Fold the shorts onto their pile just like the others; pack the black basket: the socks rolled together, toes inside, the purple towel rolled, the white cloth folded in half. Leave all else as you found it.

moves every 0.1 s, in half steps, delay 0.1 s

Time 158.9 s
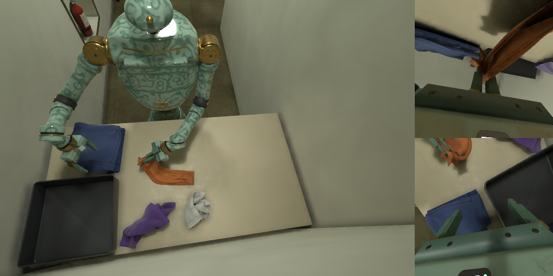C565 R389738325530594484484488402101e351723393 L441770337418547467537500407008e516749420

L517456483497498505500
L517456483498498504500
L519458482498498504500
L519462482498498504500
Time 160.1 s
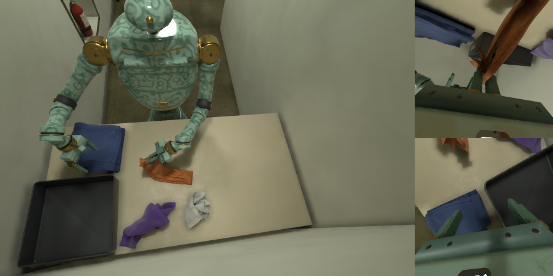C565 R389738325530594484484488402101e351723393 L447756331416542465538500408008e521747415

L499496498498500501500
L496486495496502501500
L493468488492504499500e514488473
L489448480486506496500e529480453
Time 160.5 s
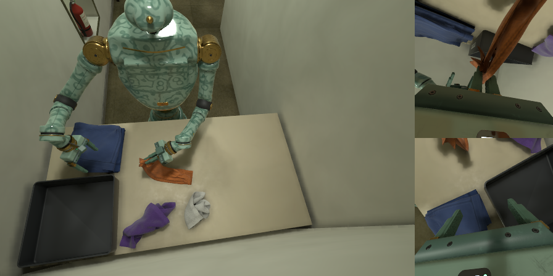C565 R389738325530594484484488402101e351723393 L446754330416541465537498407008e520747415

L487432475479510494500e537470438
L484420474474514493500e542460429
L482408476465516492500e550446422
L483400480456518494500e558434423
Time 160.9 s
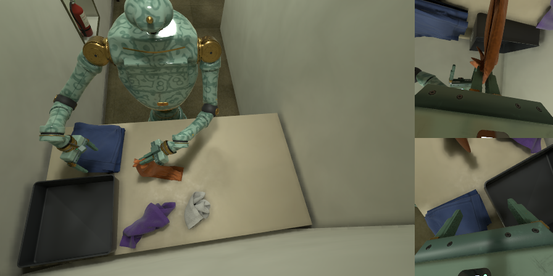C565 R389738325530594484484488402101e351723393 L442736324415539465528477407008e531737398

L487394485447520495500e565420425
L495390488434520495500e573408432
L507394489427518496500e578400443
L520406489428514497500e576400460
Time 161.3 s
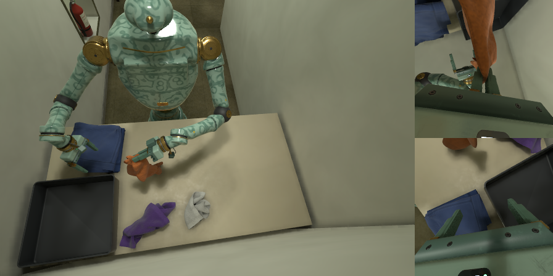C565 R389738325530594484484488402101e351723393 L441716321411528463515441421008e542724386

L534416488433508501500e572404474
L544424484442502502500e565410485
L548430483449498501500e557414494
L547440485460496499500e547422500
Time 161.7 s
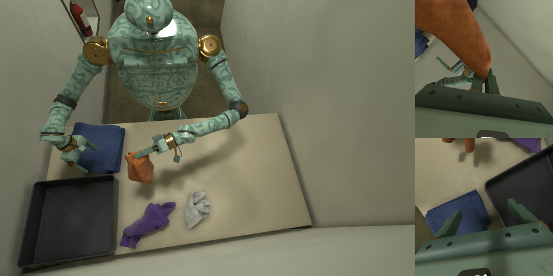C565 R389738325530594484484488402101e351723393 L450697317410507457512409460007e560698379

L544452487470494499500e537436503
L534466490480496501500e526454507
L523476494487498500500e514470504
L512488495494498499500e507484502
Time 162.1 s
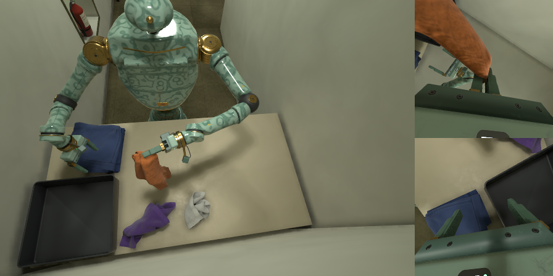C565 R389738325530594484484488402101e351723393 L457689314412501453513404475007e566689380

Le501496502
hold
hold
hold
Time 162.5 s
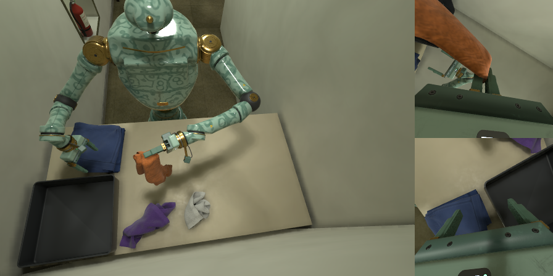C565 R389738325530594484484488402101e351723393 L458689314412500453512404477007e566687381

hold
hold
hold
hold
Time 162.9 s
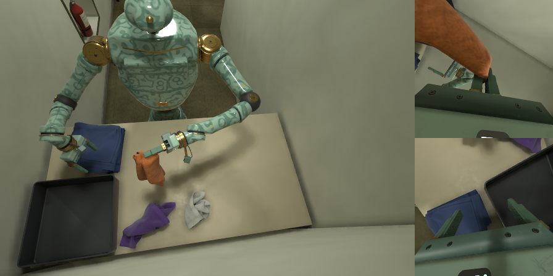C565 R389738325530594484484488402101e351723393 L458689314412500453512404477007e566687381

hold
hold
hold
hold
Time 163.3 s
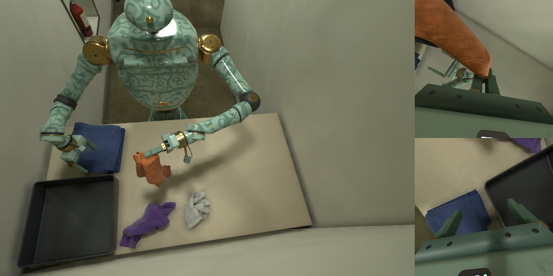C565 R389738325530594484484488402101e351723393 L458689314412500453512404477007e566687381

hold
hold
hold
hold
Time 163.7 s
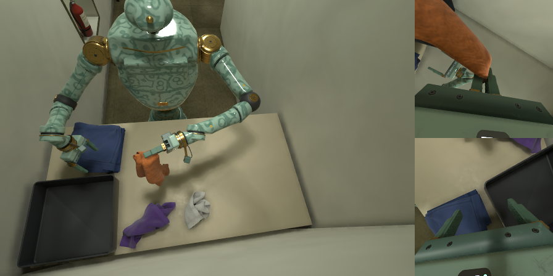C565 R389738325530594484484488402101e351723393 L458689314412500453512404477007e566687381

hold
hold
hold
hold
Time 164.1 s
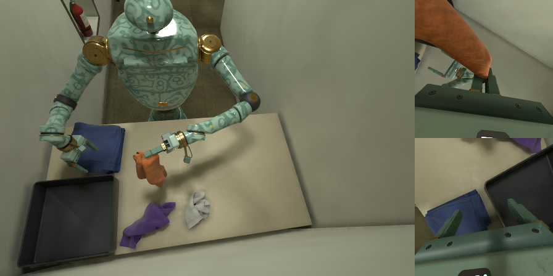C565 R389738325530594484484488402101e351723393 L458689314412500453512404477007e566687381

hold
hold
hold
hold
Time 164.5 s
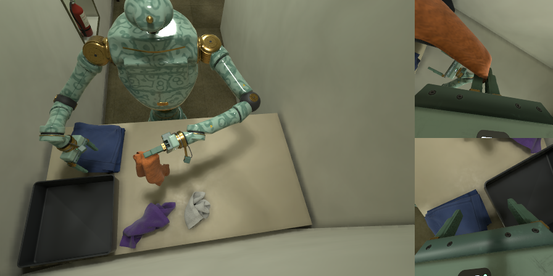C565 R389738325530594484484488402101e351723393 L458689314412500453512404477007e566687381

hold
hold
hold
hold
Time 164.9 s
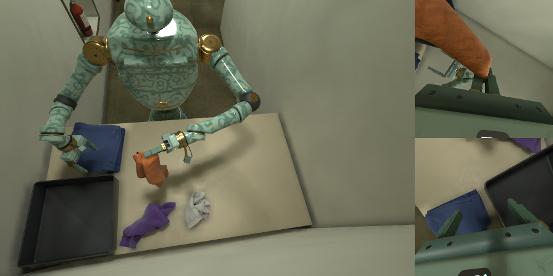C565 R389738325530594484484488402101e351723393 L458689314412500453512404477007e566687381

hold
hold
hold
hold
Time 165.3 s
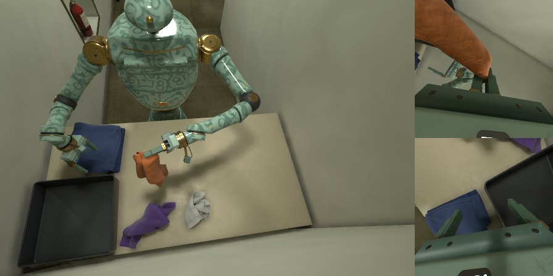C565 R389738325530594484484488402101e351723393 L458689314412500453512404477007e566687381

hold
hold
hold
L500494503483498496500
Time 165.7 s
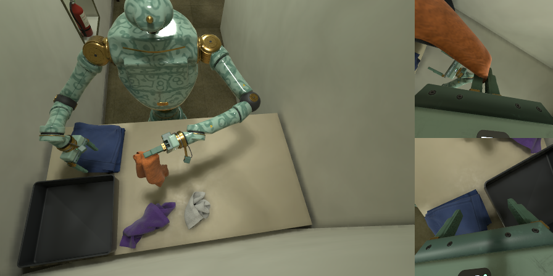C565 R389738325530594484484488402101e351723393 L458689314412500453512404477007e566687381

L501490502470498491500
L500488500464498491500
L500490500465498490500e499500498
L500488500465496490500e500484497
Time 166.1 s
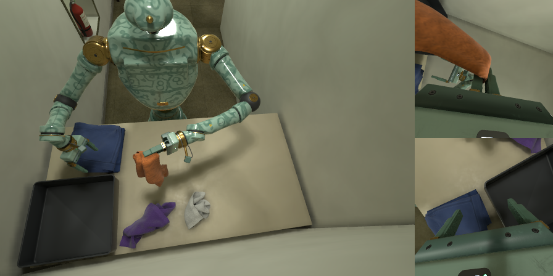C565 R389738325530594484484488402101e351723393 L458687314412495452506400500007e566687380

L501488502465496490500e502486499
L500488503464494491500
L501488502464494491500
L500488500465494490500
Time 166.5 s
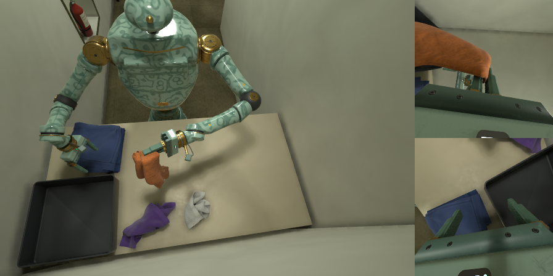C565 R389738325530594484484488402101e351723393 L458684314414489451498404526007e566685380

L500488500465494490500
L500490503465494490500
L500490503467492488500e499498498
L501488502467492488500e499496498
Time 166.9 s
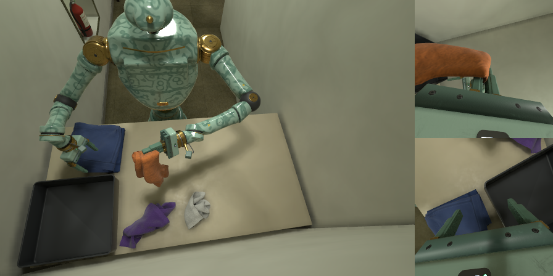C565 R389738325530594484484488402101e351723393 L458683314415484450489412547007e566686380

L500488500465492490500e499500498
L500490500465492490500
L500490503467490488500
L500490503469490487500
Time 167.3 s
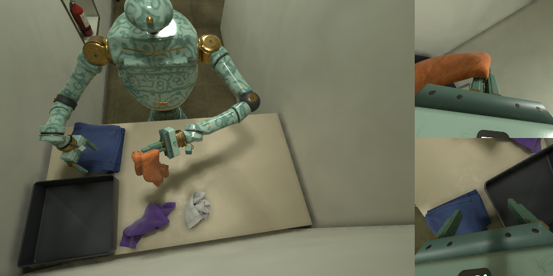C565 R389738325530594484484488402101e351723393 L458680314416478450479428566007e566686380

L500494503469492487500
L500496500469492484500
L500498500470490483500
L501498502470490483500
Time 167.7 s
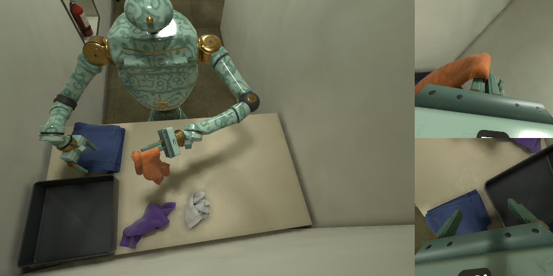C565 R389738325530594484484488402101e351723393 L458679314417476449467448579007e565687380

L500500503470492483500
L501500502470492483500
L500500500470492483500
L500498500470492483500
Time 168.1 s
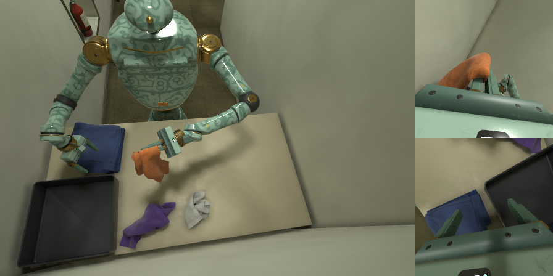C565 R389738325530594484484488402101e351723393 L458679314417475449455474586007e565687380

L498498501469490481500e499494498
L500498503472490482500
L500498503472492482500
L501500502470492483500
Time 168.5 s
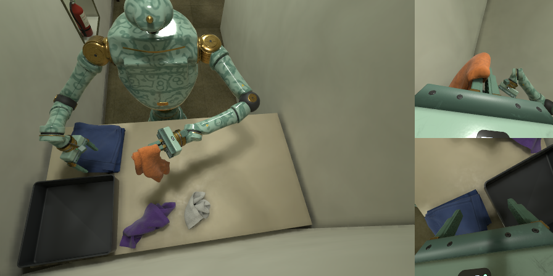C565 R389738325530594484484488402101e351723393 L458679314417476449448497586007e565686379

L500500500469490481500
L500500500469490481500
L498498501470492483500
L501498502470492483500
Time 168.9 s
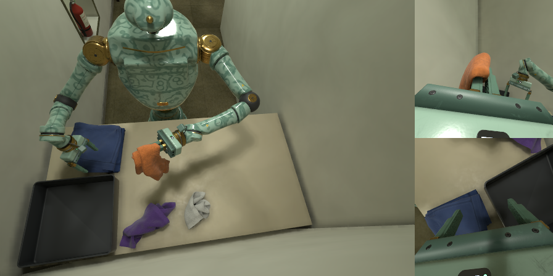C565 R389738325530594484484488402101e351723393 L458679314417475449444523580007e565686379

L501500502473492483500
L501500502484494490500
L498498501495498497500
hold
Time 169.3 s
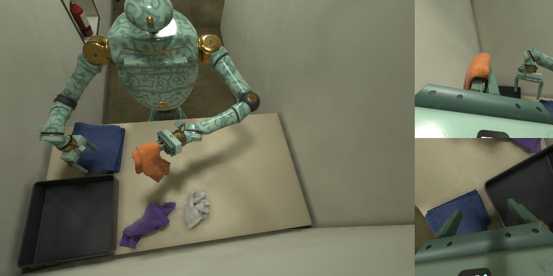C565 R389738325530594484484488402101e351723393 L458679314417476449444540572007e565686379

hold
L501500502
hold
hold
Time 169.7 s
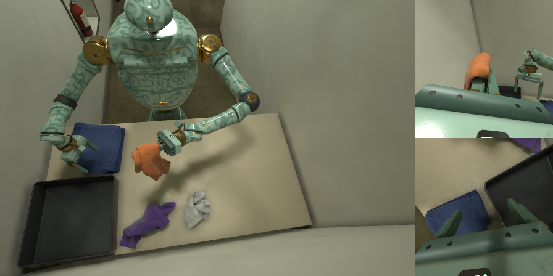C565 R389738325530594484484488402101e351723393 L458679314417476449444540572007e565686379

hold
hold
hold
hold
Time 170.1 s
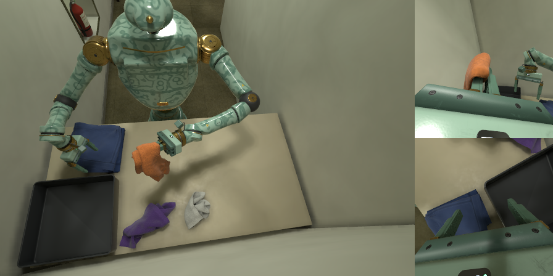C565 R389738325530594484484488402101e351723393 L458679314417476449444540572007e565686379

hold
hold
hold
hold
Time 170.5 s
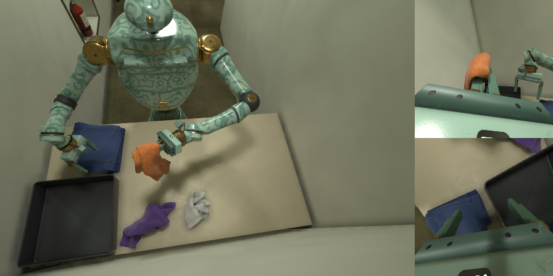C565 R389738325530594484484488402101e351723393 L458679314417476449444540572007e565686379

hold
L500502500487496490500
L500504500476494481500e502486499
L500506500472494476500
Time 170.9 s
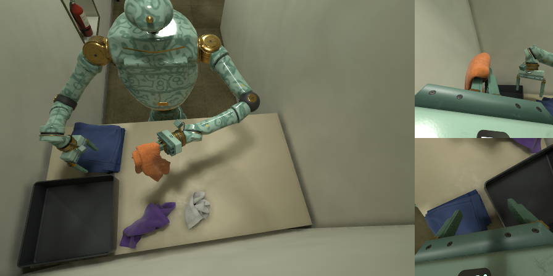C565 R389738325530594484484488402101e351723393 L458680314417477449445547569007e565686379

L501504502471494477500
L500506503471494477500
L498506501471494477500
L500506500472494476500
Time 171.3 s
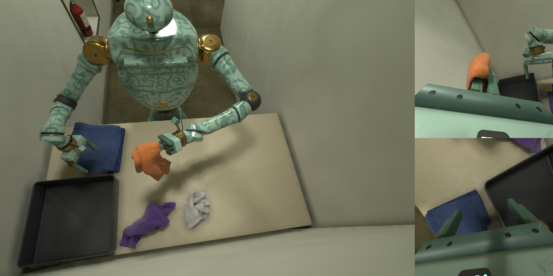C565 R389738325530594484484488402101e351723393 L458681314415481450452569554007e566684379

L500506500471494477500
L500506503472494479500
L500506503472494479500e502486499
L500506500471496477500
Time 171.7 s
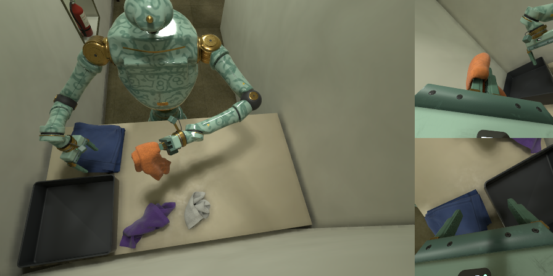C565 R389738325530594484484488402101e351723393 L458683314415485450465587533007e566682379

L500506500471496477500
L500506500471496477500
L501506502471498477500
L501506502472498476500
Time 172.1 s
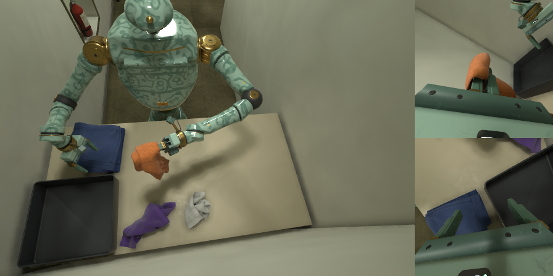C565 R389738325530594484484488402101e351723393 L458684314414488451478596515007e566680379

L501506502471496477500
L498504501472498479500
L498506501472498479500
L500506500471498477500
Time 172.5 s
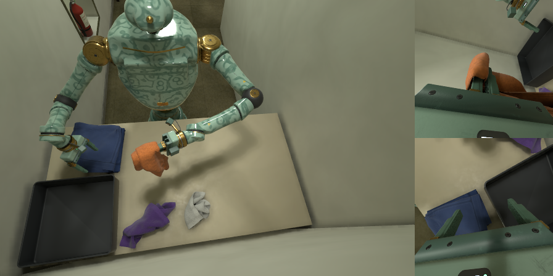C565 R389738325530594484484488402101e351723393 L458686314413493451495600494007e566678379

L501506502471500477500
L501506502469500479500
L501506502469500479500e499488498
L498506501472500479500
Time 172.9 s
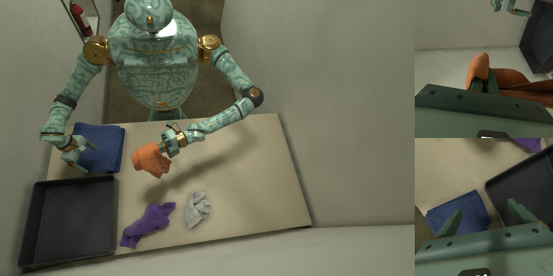C565 R389738325530594484484488402101e351723393 L458687314412496452512595472007e566677379

L498506501472500479500
L500504500469500479500
L501502502469500481500
L501500502468500483500
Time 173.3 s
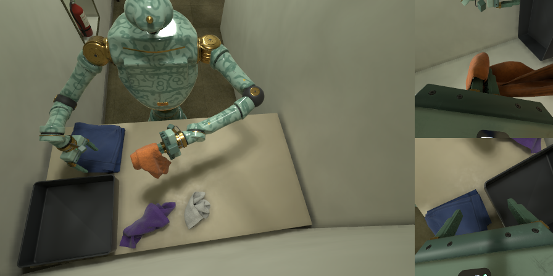C565 R389738325530594484484488402101e351723393 L458689314412500453526584452007e566675379

L501500502468500483500
L500498500469500484500
L498498501469500484500
L498498501468500483500
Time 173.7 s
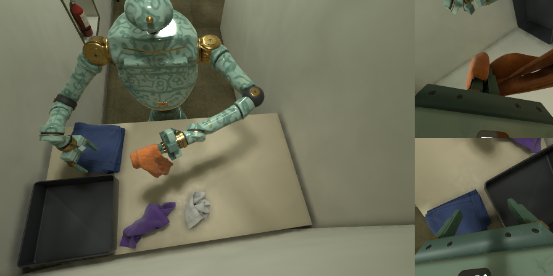C565 R389738325530594484484488402101e351723393 L458689314412500453536564432007e566676379

L501500502470500483500
L501500502482500491500e500494500
hold
hold
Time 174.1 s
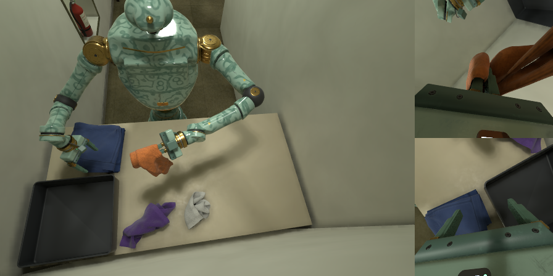C565 R389738325530594484484488402101e351723393 L458689314412500453541550424007e566675379

hold
hold
hold
L498498501499500498500
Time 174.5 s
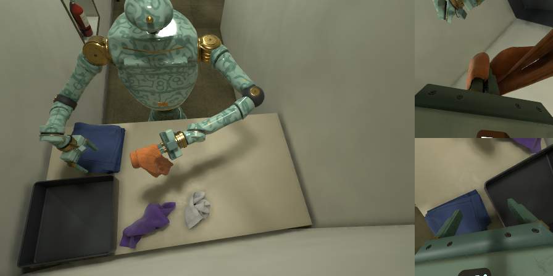C565 R389738325530594484484488402101e351723393 L458689314412500453541551424007e566675379

hold
hold
hold
hold
